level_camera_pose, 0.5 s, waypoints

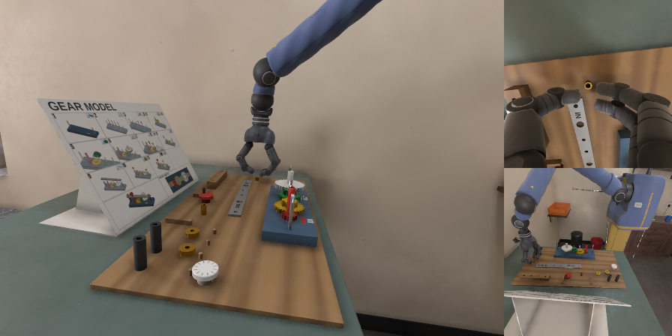R 33 236 881, -1 100 0, 95 1 -30, 22, tips 0 -23 158, 15 21 160, -15 22 160. Base. Camera 272, 1 24 97, 100 -6 0
R508559470499600500595501470022t500500500i500500500m500500500 B500500500

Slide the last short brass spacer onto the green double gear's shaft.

R508565470500600500595500470022
